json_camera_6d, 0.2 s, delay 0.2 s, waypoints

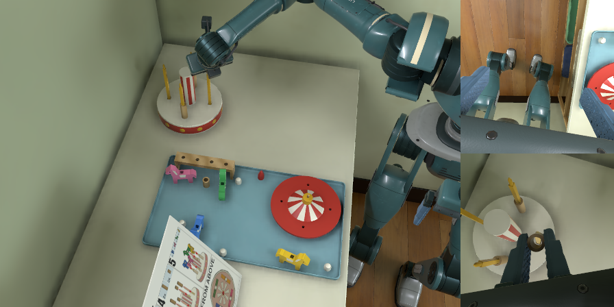R -61 -236 1249, -9 1 100, 94 -33 9, 18. L 425 146 885, 1 58 82, -91 -33 24, 110. Base. Camera 1870, -1 -58 -82
{"right": {"position": [-0.061, -0.236, 1.249], "rotation": [-0.325, -0.946, -0.022, 0.942, -0.325, 0.085], "gripper": 0.018}, "left": {"position": [0.425, 0.146, 0.885], "rotation": [-0.404, 0.748, -0.526, -0.915, -0.327, 0.239], "gripper": 0.110}, "base": [0.000, 0.000, 0.000]}

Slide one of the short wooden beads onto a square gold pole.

{"right": {"position": [-0.064, -0.230, 1.270], "rotation": [-0.336, -0.937, -0.100, 0.939, -0.342, 0.045], "gripper": 0.000}, "left": {"position": [0.425, 0.146, 0.885], "rotation": [-0.405, 0.748, -0.526, -0.914, -0.327, 0.239], "gripper": 0.110}, "base": [0.000, 0.000, 0.001]}
